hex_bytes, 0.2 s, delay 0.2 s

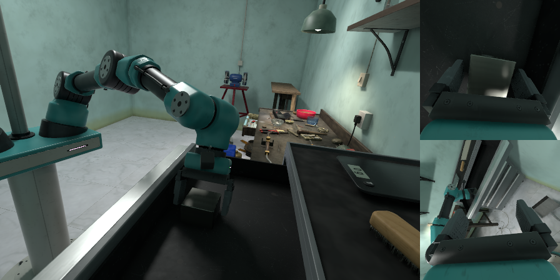R -504 62 392, 80 44 -40, -59 63 -50, 94. L 2 295 406, -11 91 -41, -96 0 26, 94. Camera 329, 2 34 94, 100 -7 0

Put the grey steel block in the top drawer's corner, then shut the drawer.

8008008008008008000007FA8088007F480081A6CF
